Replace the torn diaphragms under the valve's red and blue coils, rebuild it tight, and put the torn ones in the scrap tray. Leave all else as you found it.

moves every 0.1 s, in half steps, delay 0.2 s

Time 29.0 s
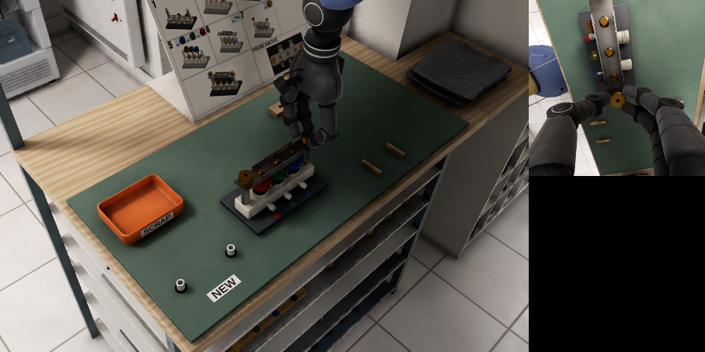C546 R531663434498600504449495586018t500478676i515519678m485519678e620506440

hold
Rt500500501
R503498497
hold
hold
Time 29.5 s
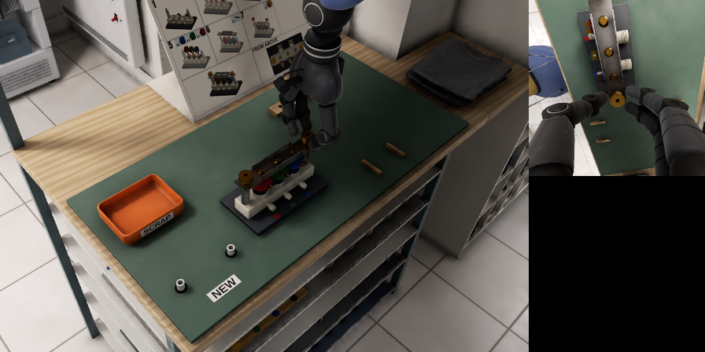C546 R532663434498600504449495586028t500474676i515524678m485524678e620507441

hold
R499490496500502500500e505506511
R499482496500512500500e512516524
R499484496500538500500e521550563
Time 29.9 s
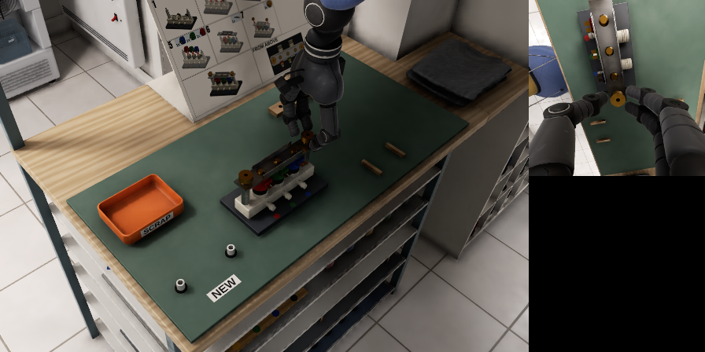C546 R532663434498600504449495586027t500474677i515524678m485525678e621507441

R500492497500566500500e520584591
R499498501500588500500e506576574
R497498500500598500500
R496496496501602499500
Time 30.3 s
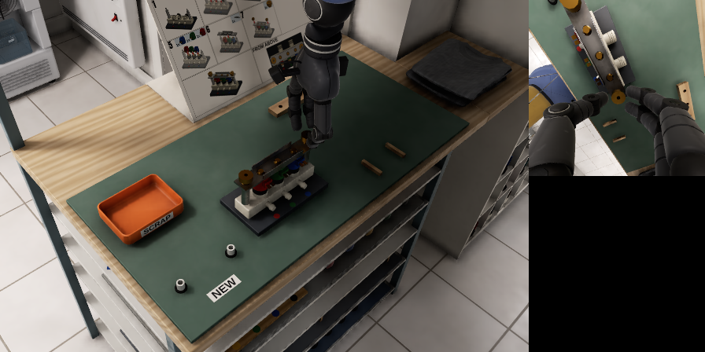C546 R532661434499600504481496598027t500474677i515524678m485525678e625515452

R497496494501602499500
R499498496501604499500e492532518
R499498501500604500500
R500498500500604500500
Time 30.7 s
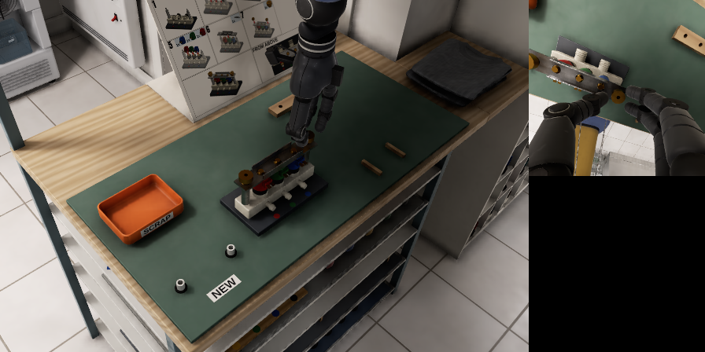C546 R531661434502600504544496590027t500474677i515524678m485525678e624524459

R500498500500604500500e499532523
R499498499501602499500
R499498499501602499500
R499498499500600500500e508536526
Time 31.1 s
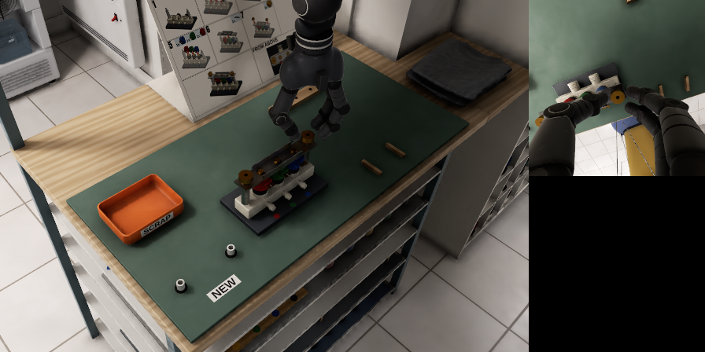C546 R531661434504600501597496525027t500474677i515524678m485525678e624530463

R503498500500600500500
R503496500500596500500e511522517
R503500500500590500500e508514512
R500498497500592500500
